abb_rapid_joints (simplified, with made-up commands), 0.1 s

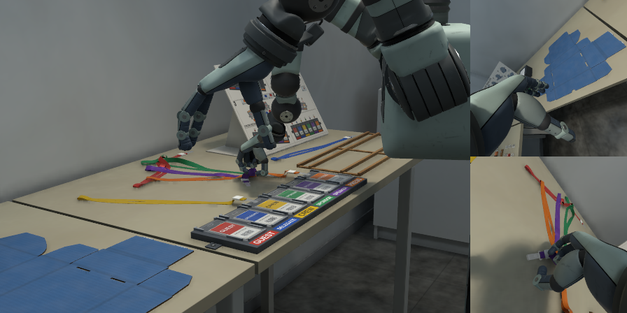R joints 131 -10 -1 132 18 29 44, 426 -256 22, -1 0 -100, 86 -51 -1, 15, tips 14 20 90, 14 59 92, 6 37 63, -8 34 55. L joints 155 2 -86 120 -71 -21 -35, 327 458 270, 0 0 -100, -100 0 0, 81, tips 13 10 103, 18 -89 104, 3 -90 105, -11 -90 102. Torso joints 664. Base. Camera 173 1155 427, 20 -95 -24, -98 -20 -2
T_ROB_R: MoveAbsJ [131.2,-9.8,-0.7,132.3,18.1,29.5,44.5], v10, fine, tool0;
T_ROB_R: g_MoveTo 15.2;
T_ROB_R: Set_thumb [14.0,19.9,90.5];
T_ROB_R: Set_index [14.2,58.6,91.6];
T_ROB_R: Set_middle [5.6,36.6,62.8];
T_ROB_R: Set_ring [-8.2,33.7,55.1];
T_ROB_L: MoveAbsJ [154.7,2.2,-85.9,120.4,-71.0,-21.0,-35.1], v10, fine, tool0;
T_ROB_L: g_MoveTo 80.6;
T_ROB_L: Set_thumb [12.6,10.3,103.3];
T_ROB_L: Set_index [17.7,-89.0,104.3];
T_ROB_L: Set_middle [3.3,-89.5,105.3];
T_ROB_L: Set_ring [-10.6,-90.1,102.1];
Set_torso [664.1];
Set_base [0.0,0.0,0.0];

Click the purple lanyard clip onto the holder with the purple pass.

T_ROB_R: MoveAbsJ [131.2,-6.9,-2.5,132.5,14.5,32.3,36.0], v150, fine, tool0;
T_ROB_R: g_MoveTo 14.9;
T_ROB_R: Set_thumb [13.8,20.4,90.5];
T_ROB_R: Set_index [14.2,58.6,91.5];
T_ROB_R: Set_middle [5.7,36.7,62.9];
T_ROB_R: Set_ring [-8.2,33.6,55.2];
T_ROB_L: MoveAbsJ [154.7,2.1,-85.9,120.5,-71.0,-21.0,-35.1], v10, fine, tool0;
Set_base [-0.1,0.1,0.0];
